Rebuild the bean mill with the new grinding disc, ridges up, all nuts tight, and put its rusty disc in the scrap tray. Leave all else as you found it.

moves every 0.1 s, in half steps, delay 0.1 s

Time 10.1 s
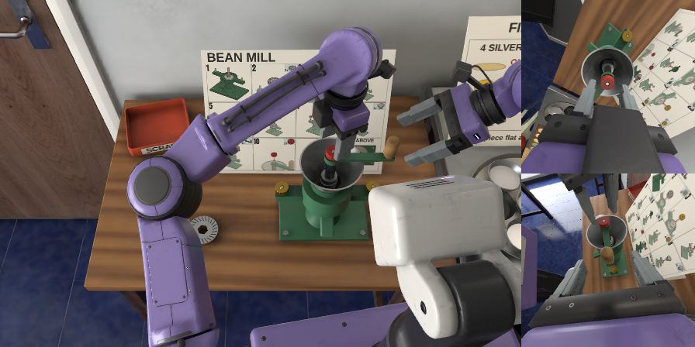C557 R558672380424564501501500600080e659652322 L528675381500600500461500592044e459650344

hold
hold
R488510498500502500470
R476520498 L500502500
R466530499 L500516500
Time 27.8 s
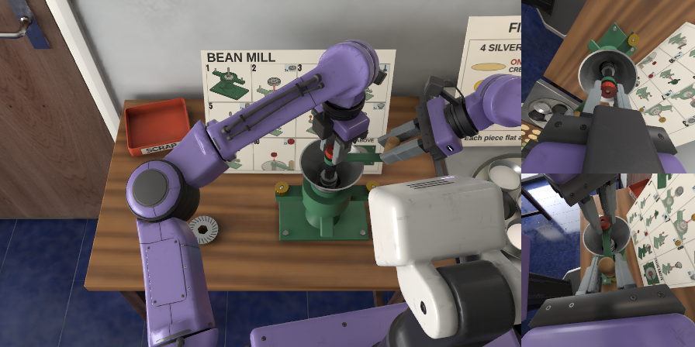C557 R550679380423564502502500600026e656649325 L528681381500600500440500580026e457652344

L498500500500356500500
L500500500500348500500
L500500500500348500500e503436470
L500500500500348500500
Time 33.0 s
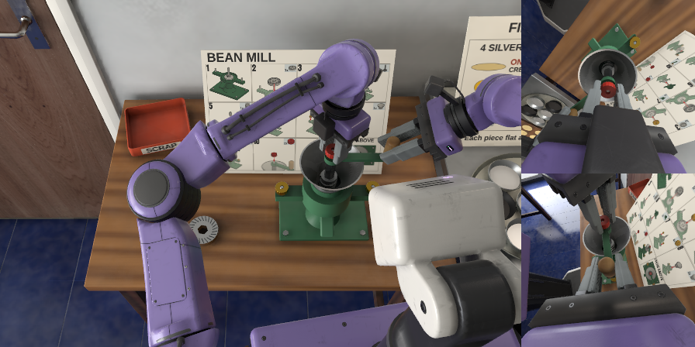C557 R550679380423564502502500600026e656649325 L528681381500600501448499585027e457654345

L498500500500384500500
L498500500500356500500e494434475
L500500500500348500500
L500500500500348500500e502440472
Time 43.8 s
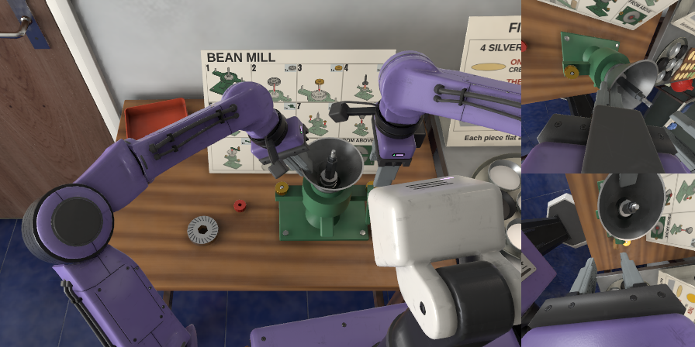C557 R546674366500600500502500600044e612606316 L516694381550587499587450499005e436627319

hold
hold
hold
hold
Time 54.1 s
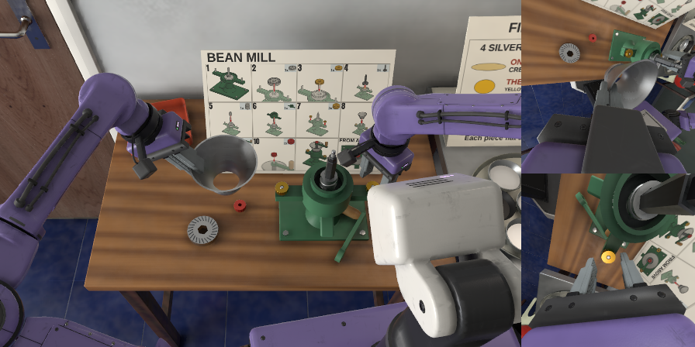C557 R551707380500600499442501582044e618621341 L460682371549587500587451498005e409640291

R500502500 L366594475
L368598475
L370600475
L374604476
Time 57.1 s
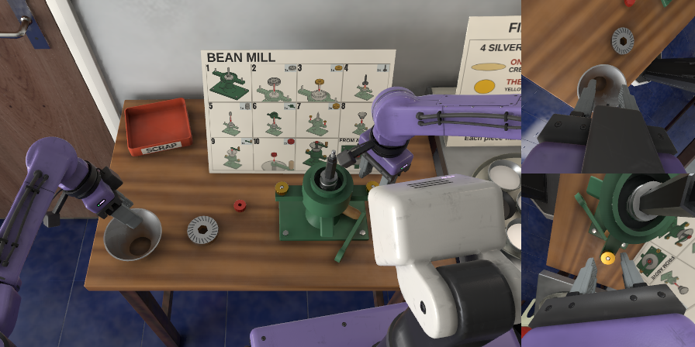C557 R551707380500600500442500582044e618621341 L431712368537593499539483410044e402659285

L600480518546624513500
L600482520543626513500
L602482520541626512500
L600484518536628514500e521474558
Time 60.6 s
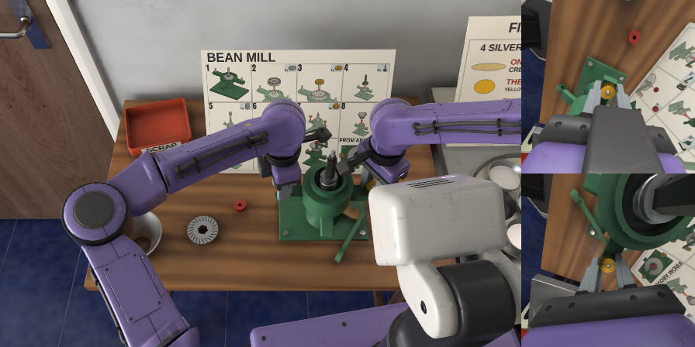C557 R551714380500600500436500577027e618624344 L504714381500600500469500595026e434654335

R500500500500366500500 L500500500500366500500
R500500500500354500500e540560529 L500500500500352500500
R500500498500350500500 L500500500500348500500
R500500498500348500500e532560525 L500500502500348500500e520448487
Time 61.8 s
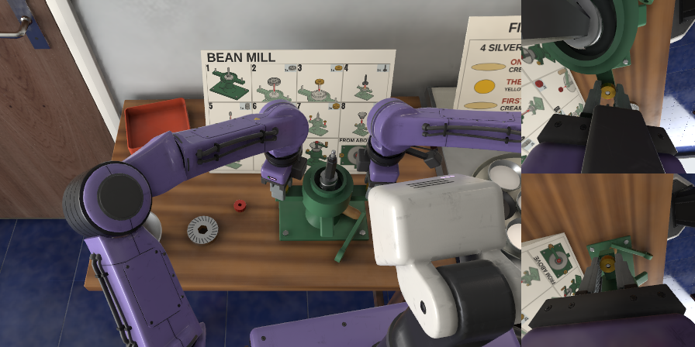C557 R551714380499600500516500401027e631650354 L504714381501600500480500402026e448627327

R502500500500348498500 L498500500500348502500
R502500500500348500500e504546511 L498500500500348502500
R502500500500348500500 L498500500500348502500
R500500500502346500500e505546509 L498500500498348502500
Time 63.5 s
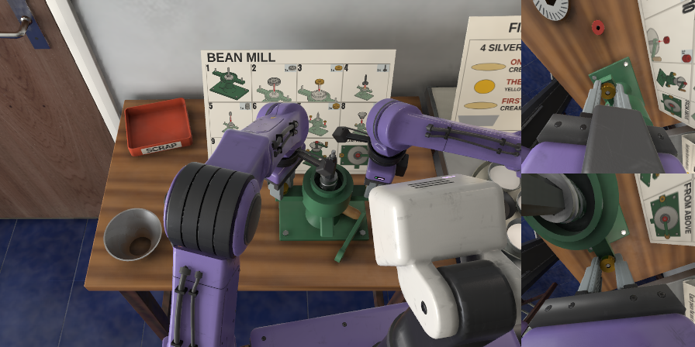C557 R551714380500600500527500596027e631672358 L504714381500600501560499580026e482612315

R500500500500600500507e505474497 L500500500500602502508
R500500500500638500500 L500500498498640500500
R498500500500650500500e503462494 L500500498498650500500e417518527
R500498500500652500500 L500500500500652500500
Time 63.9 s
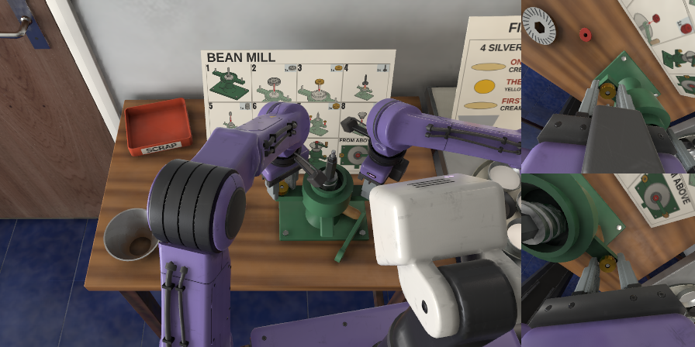C557 R551714380500600500574500567034e632666358 L504714381500600500593500536034e473613318

R500500500500654500500e501460494 L500500500500652500500
R500498500500652500500 L500500500500652500500
R500500500500652500500 L500500500500652500500
R500500500500652500500e497458491 L500500500500652500500e429544527
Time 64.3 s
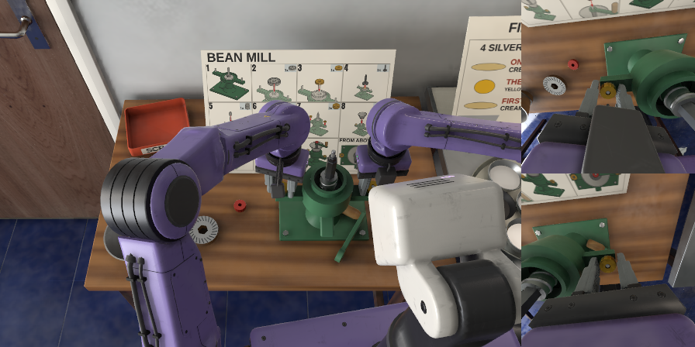C557 R551714380500600500599500484034e632659356 L504714381500600500586500449034e460618323

R500500500500652500500 L500500500500652500500
R500500500500652500500e495462491 L500500500500652500500
R500498500500652500500 L500500500500652500500
R500498500500652500500e494458489 L500500500500652500500
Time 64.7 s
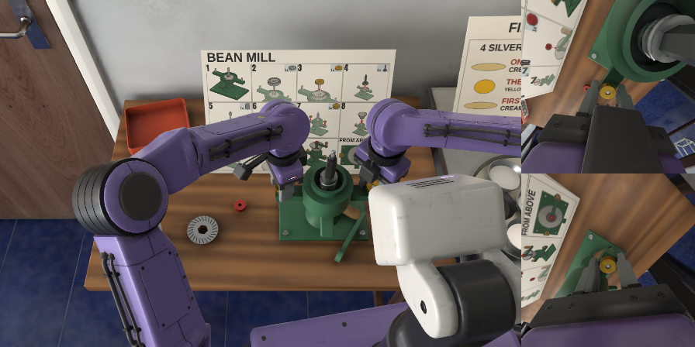C557 R551714380500600500549500413034e631652355 L504714381500600500514500401034e449626327

R500498500500652500500 L500500500500652500500
R500500500500652502500e490456486 L500500500500650500500e454558519
R500500500500654502500 L500500500500650500500
R500500500500652500500e486454484 L498500500500652500500
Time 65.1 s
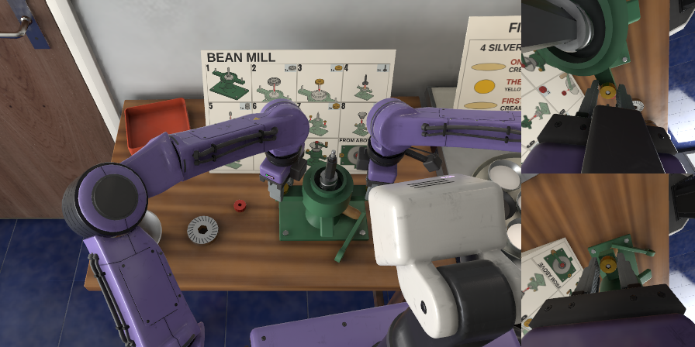C557 R551714380500600501462500407034e629644352 L504714381500600500431500427034e441636330

R500498500498652500500 L500500500500652500500
R500498498498652500500e478452482 L500500500500652498500e472558514
R500498500500652500500 L500500500500652498500
R500500500500652500500e473448478 L498500500500652500500e478558513
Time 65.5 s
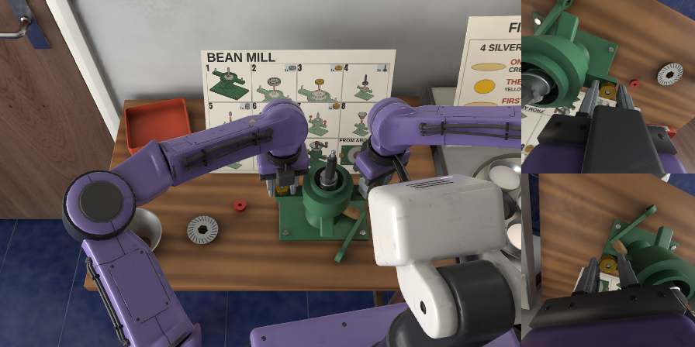C557 R551714380500600500404500472034e626635349 L504714381500600500400500509034e436645333

R500500500500652500500 L500500500500652500500
R500500500500652500500e466446474 L500502500500652500500
R500498500500636500466 L500502500500636500466
R500498500500554500500e489484490 L500500500500552500500e495520505
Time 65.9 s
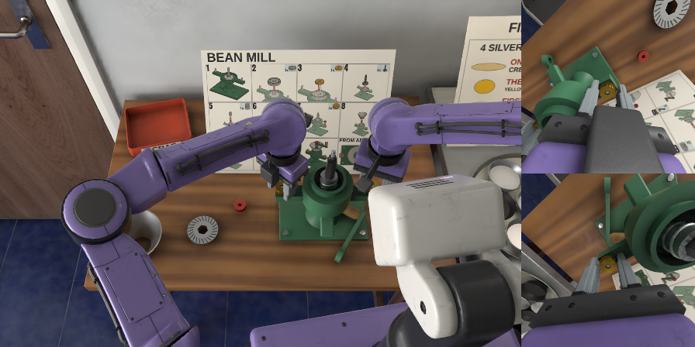C557 R551714380500600500418500557034e620626345 L504714381500600500444500583033e434654335

R500498500500458500500 L498500500500456500500
R500498500500384500500e535548524 L500500500500384500500
R500498500500354500500 L498500500500354500500
R500498500500348500500e536560528 L498500500500346500500e514446488
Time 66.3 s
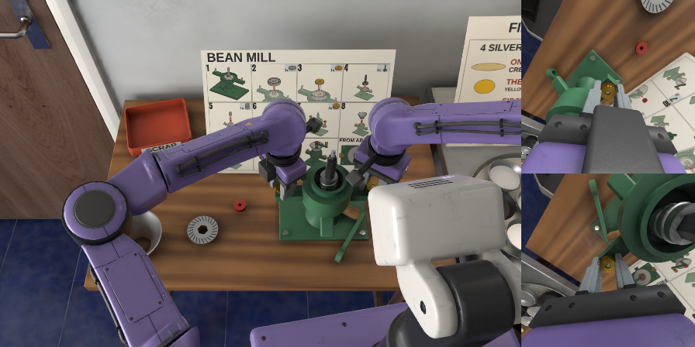C557 R551714380500600500408500539026e623630347 L504714381500600500429500570027e435650334

R500498500500348500500 L498500500500346500500
R500498500500348500500e529556521 L498500500500346500500e520448487
R500498500500348500500 L498500500500346500500
R500498500500348500500e522554518 L498500500500346500500e529446484
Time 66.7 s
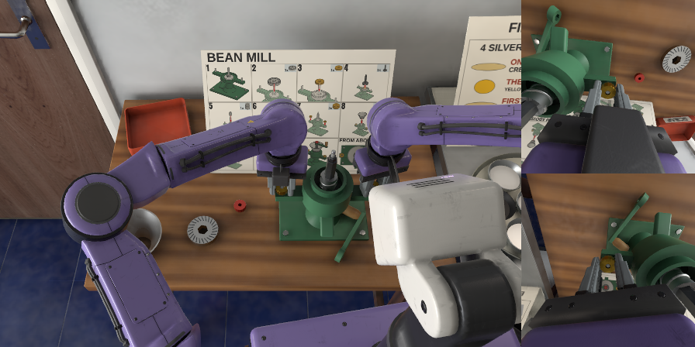C557 R551714380500600500412500452026e627640351 L504714381500600500401500487027e438641332

R500498500500348500500 L498500500500348500500
R500498500500348500500e518550515 L500500500500348500500e537444484
R500498500500348500500 L500500500500348502500
R500498500500348500500e512548512 L500500500500348502500e546446481
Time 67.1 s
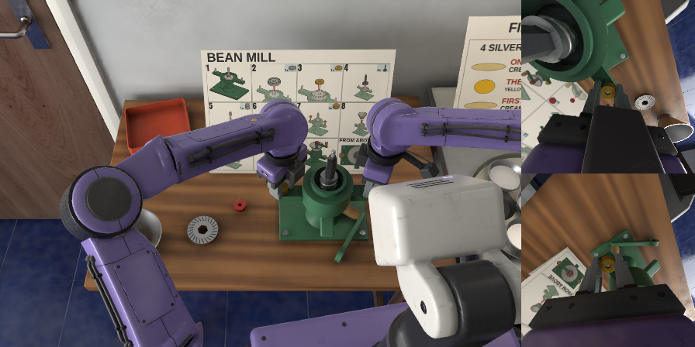C557 R551714380500600500482500402026e630648354 L504714381501600500448500415027e444631329

R500498500500348500500 L498500500500348502500
R500498500500346500500e506546511 L498500500500348500500
R500498500500346500500 L498500500500346500500
R500498500500348500500e507546509 L500500500500348500500
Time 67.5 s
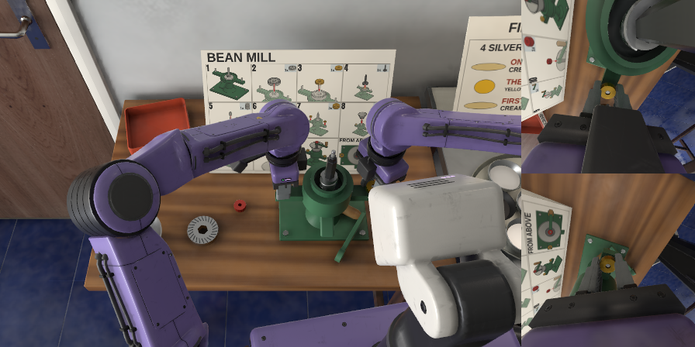C557 R551714380500600500566500425026e631655356 L504714381500600500534500406027e453622325

R500498500500348500500 L500500500500348500500
R500498500500348500500e503546507 L500500500500348500500e571464475
R500498500500348500500 L500500500500348502500
R500498500500348500500 L498500500500348502500
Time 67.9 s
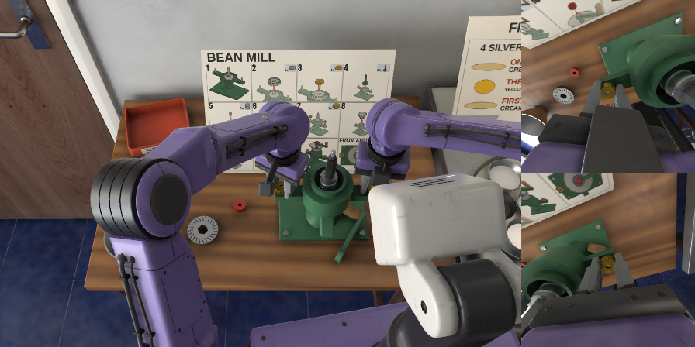C557 R551714380500600500600500505026e632663357 L504714381500600500595500469027e465615320

R500498500500348500500e499544506 L498500500500348500500
R500498500500348500500 L498500500500348500500
R500498500500356500500 L498500500500356500500
R500498500500398500500e497532504 L498500500500398502500
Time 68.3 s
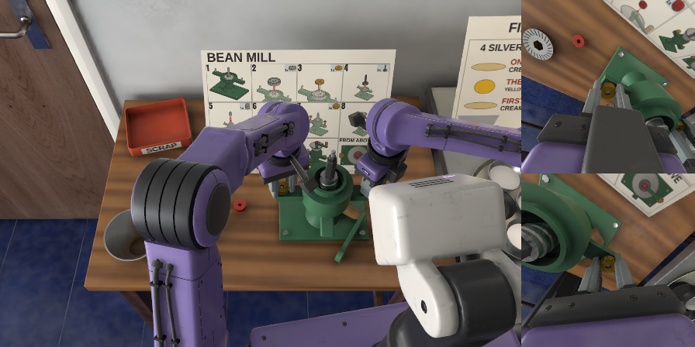C557 R551714380500600500559500581026e631670358 L504714381501600500584500555027e478612316

R500498500500444500500 L500500500500446502500
hold
hold
hold
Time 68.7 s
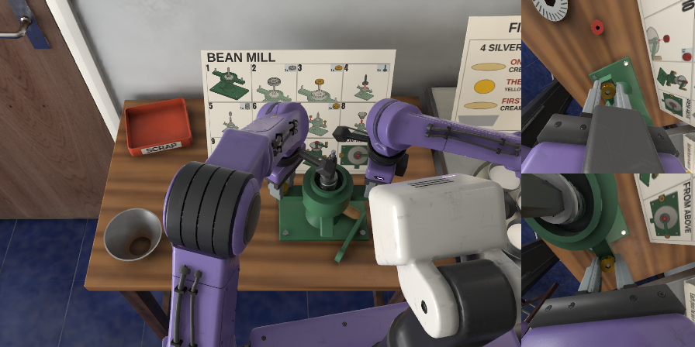C557 R551714380500600500527500596026e631673358 L504714381500600500560500580027e482611315

hold
R500498500500550500510 L498500500500550500510e468504509
R500498500500600500508 L498500500500600502507
R500498500500640500500 L500500500500638500500
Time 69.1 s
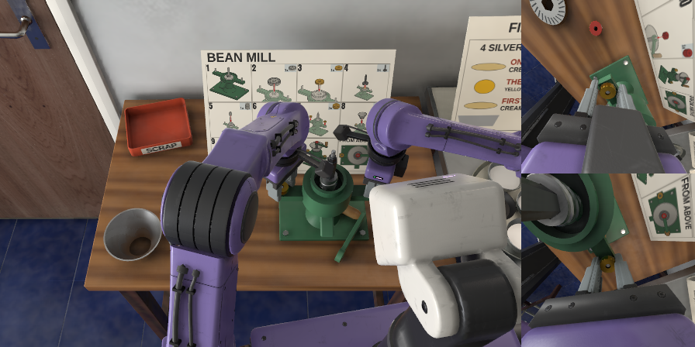C557 R551714380500600500549500587034e631670358 L504714381500600500577500564035e479612316

R500500498500650500500e503456494 L500500500500650500500
R500500500500652500500 L500498500500652500500
R502500500500652500500e501462494 L500498500500652500500e419528528
R500500500500654500500 L500500500500652500500
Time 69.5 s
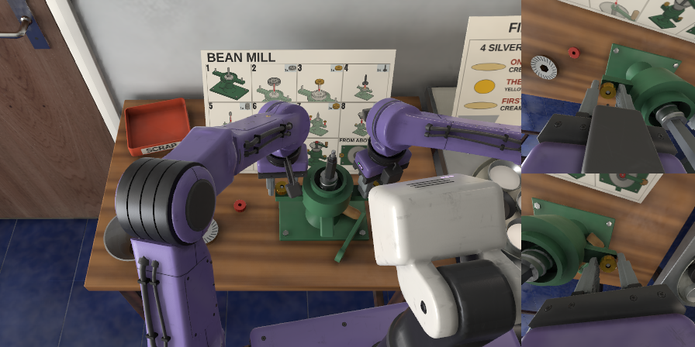C557 R551714380500600500598500517034e632663357 L504714381500600500598500480034e466615320

R500500500500652500500 L500500500500652500500
R500500500500652500500e497458491 L498500500500652500500e429544527
R500498500500652500500 L498500500500650500500
R500498500500652500500e495460491 L498500502500650500500
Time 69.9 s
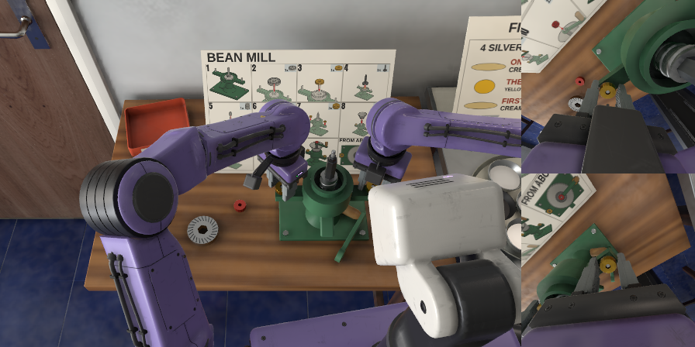C557 R551714380500600500575500434034e632655356 L504714381500600500545500411034e453622325

R500498500500652500500 L500500502500652500500
R500500498500652500500e494458489 L500500500500652500500e448556522
R500500498500652500500 L502500500500652500500
R500500498500652502500e490458486 L500500500500652500500
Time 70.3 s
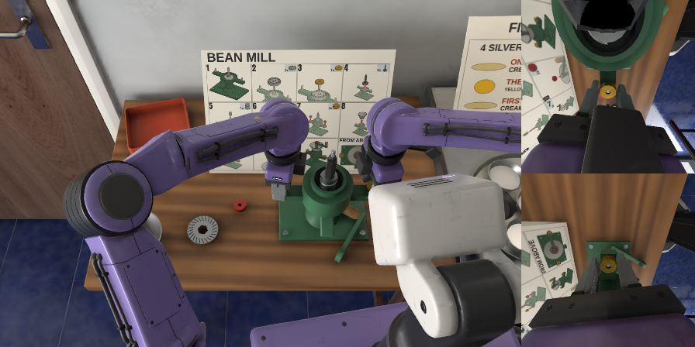C557 R551714380500600500495500400034e630648354 L504714381500600500459500409034e444631329

R500500500500652502500 L500500500500652500500
R500498500500652500500e486454486 L500500500500652500500e465560517
R500498500498654500500 L500500500500652500500
R500498500498654500500e478450482 L500500500500652500500
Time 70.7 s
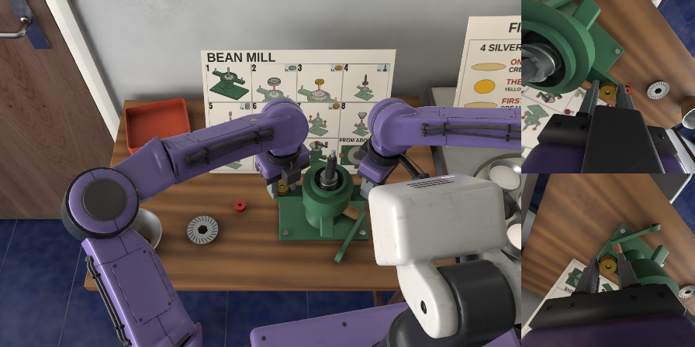C557 R551714380500600500419500442034e628639351 L504714381499600500403499476034e438641332

R500500502500652500500 L500502500500650498500
R500500500500652500500e473448478 L500500500500650498500e478556513
R500500500500652500500 L500500500500652500500
R500498500500652500500e466446472 L498500500500652500500e486556512
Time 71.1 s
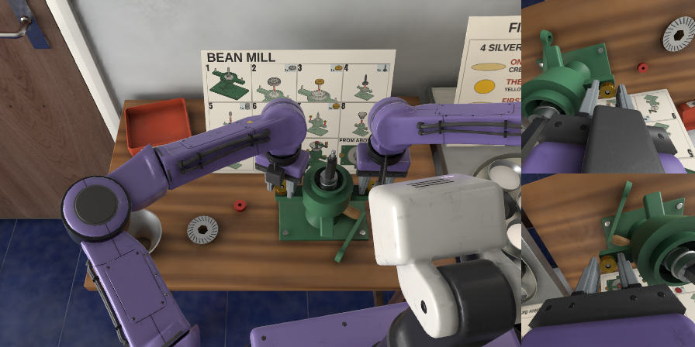C557 R551714380500600500404500528034e623630347 L504714381500600500420500560034e435650334

R500498500500636500466 L500500500500636500466
R500498500500552500500e489484490 L500500498500552500500
R500500500500456500500 L500500500500456500500
R500500500500384500500e535548524 L500500500500384500500e507462493
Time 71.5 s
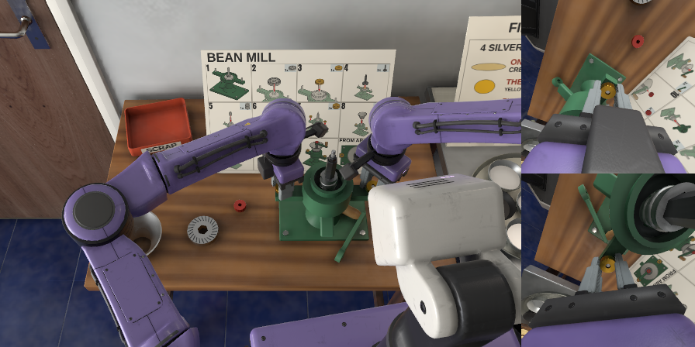C557 R551714380500600500424500565027e620626345 L504714381500600500452500588027e434654335

R500498500500356500500 L498500500500354500500
R500498500500348500500e536558526 L498500500500348500500
R500498500500346500500 L498500500500348502500
R500498500500348500500e529558523 L498500500500348502500e522446487
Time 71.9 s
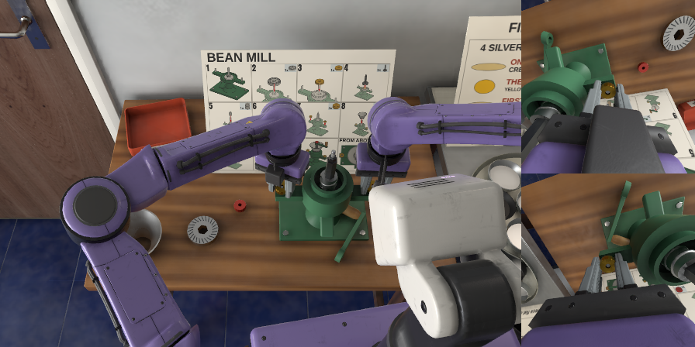C557 R551714380500600500401500484026e625635349 L504714381500600500402500521027e436645333

R500498500500348500500 L498500500500348500500
R500498500500348500500e523554518 L498500500500348500500
R500498500500348500500 L498500500500348502500
R500498500500348500500e516550515 L498500500500346502500e537446484
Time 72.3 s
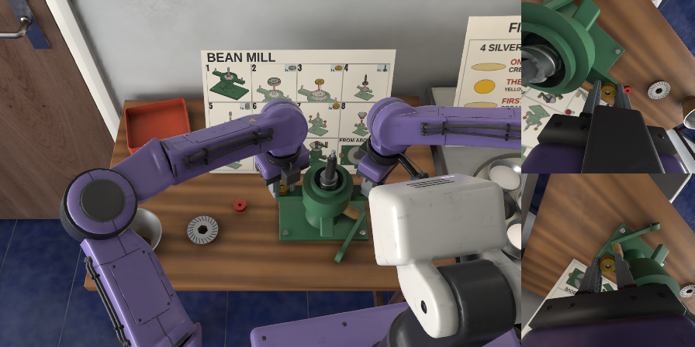C557 R551714380500600500451500413026e629644353 L504714381500600500422500437027e441636330

R500498500500348500500 L498500500500346500500
R500498500500348500500e512548512 L498500500500346500500
R500498500500348500500 L498500500500348500500
R500498500500348500500e508548511 L498500500500348502500
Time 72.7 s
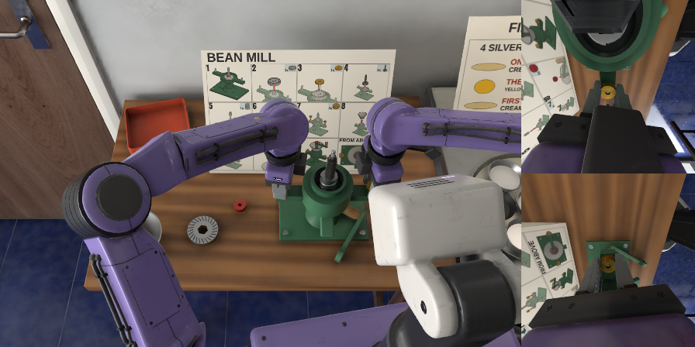C557 R551714380500600500537500407026e631652355 L504714381500600500502500400027e448627327

R500498500500348500500 L498500500500348502500
R500498500500346500500 L498500500500348502500e565454476
R500498500500346500500 L498500500500348500500
R500498500500348500500e501544508 L498500500500348500500
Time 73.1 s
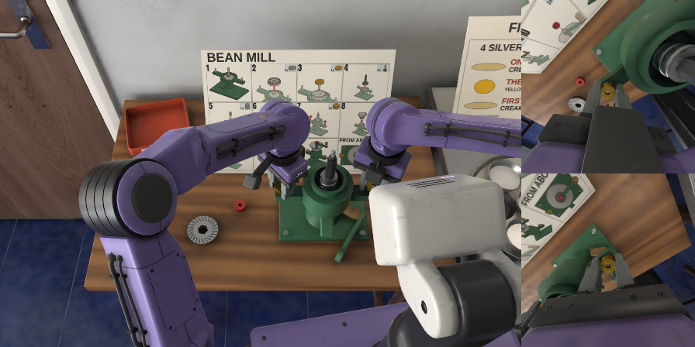C557 R551714380500600500596500472026e632659356 L504714381500600500579500439027e458618323

R500498500500348500500 L498500500500348500500
R500498500500348500500e501544506 L498500500500348500500
R500498500500348500500 L498500500500348500500
R500498500500348500500e497546506 L498500500500348500500
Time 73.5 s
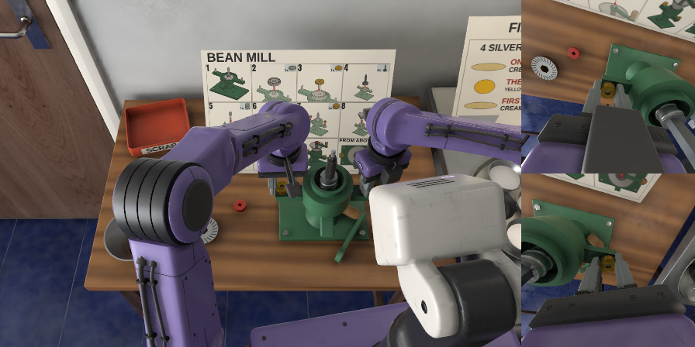C557 R551714380500600500582500557026e632666358 L504713381500600500597500524027e472613318

R500498500500356500500 L498500500500356500500
R500498500500398500500 L498500500500396500500
R500498500500446500500
hold
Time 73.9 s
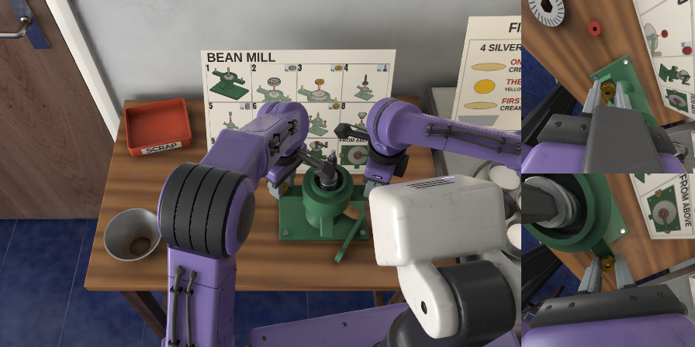C557 R551713380500600500530500595026e631672358 L504713381500600500562500579027e482612315

hold
hold
L500500500500500500500
hold
hold
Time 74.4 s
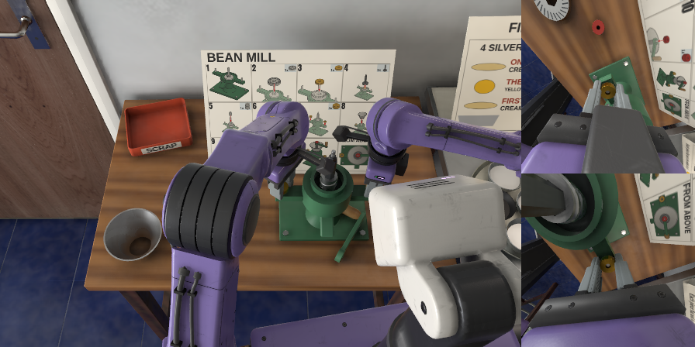C557 R551713380500600500528500596026e631672358 L504713381500600500560500580027e482612315

hold
L500500500500500500500
hold
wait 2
R500498500500508500510 L500500500500510500510
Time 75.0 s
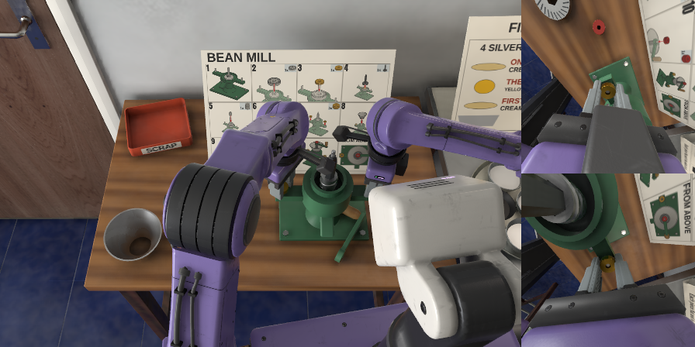C557 R551713380500600500528500596026e631672358 L504713381500600500559500581027e482612315

R500500500500550500507 L498500500500554500507
R500500500500598500500e503468496 L498500500500602500500
R498500500500634500500 L500500500500638500500
R498500500500648500500e503460494 L500500500500650500500
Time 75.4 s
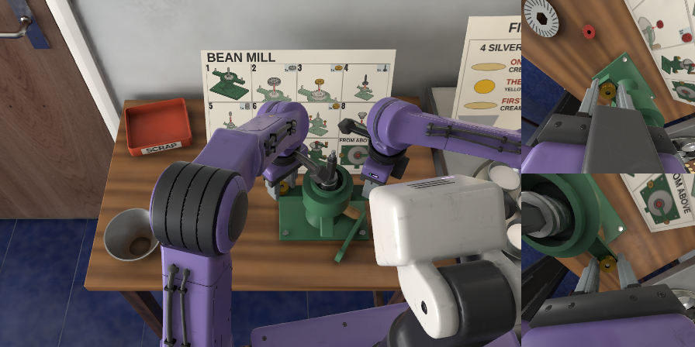C557 R551713380500600500566500575033e632668358 L504714381500600500589500546034e475613317

R500500500500652500500 L500500500500652500500
R502500500500652500500e503460492 L500500500500652500500
R500498500500652500500 L500500500500652500500
R500500498500652500500e497460493 L500500500500652500500e425538529
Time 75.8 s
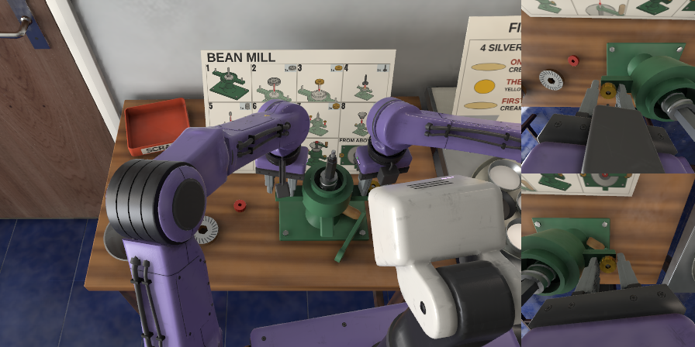C557 R551713381500600500600500495033e632660356 L504713381500600500591500459034e463617321

R500500498500652500500 L500500500500650500500
R500500500500652500500e495460491 L500500500500650500500
R500498500500652500500 L500500500500650500500
R500498500498654500500e491456491 L500500500500652500500e442554523
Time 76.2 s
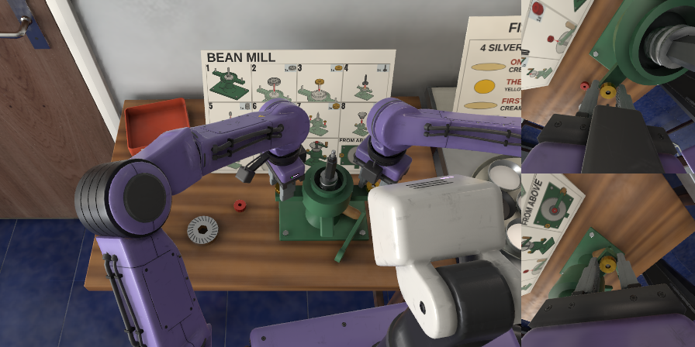C557 R551714380500600501559500419033e631653355 L504714381500600500525500403034e451624326

R500498500500654500500 L500500500500652500500
R500500500500652500500e490456488 L500500500500652500500
R500500500500652500500 L500500500500652500500
R500500500500652502500e488456486 L500500500500652500500e459558518
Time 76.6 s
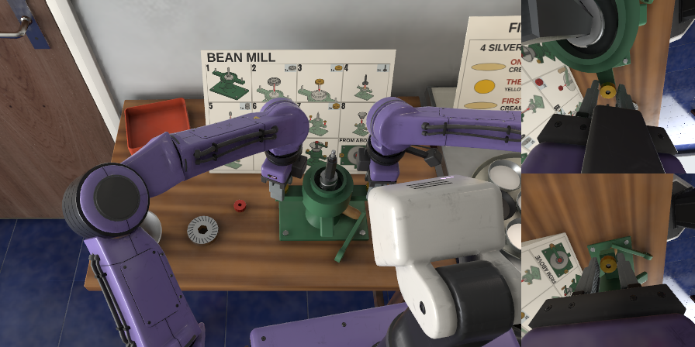C557 R551714380500600500473500404033e629645353 L504713381499600500440499420034e443633329

R500498500500652500500 L500500500500652498500
R500498500500652500500e482452483 L498500500500652498500
R500498500500652500500 L498500500500652500500
R500500498500652500500e477450478 L500500500500652500500e477556515
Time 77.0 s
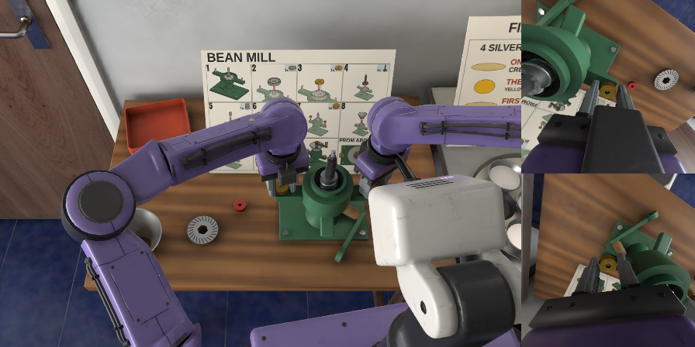C557 R551713380500600500408500461033e626636350 L503713381500600500400500498034e437643332

R500500500500652500500 L500500500500652500500
R500500500500652500500e468448475 L500500500500652500500
R500498500500652500500 L500500500500652500500
R500498500500636500466e466452472 L500500498500634500466e488552510
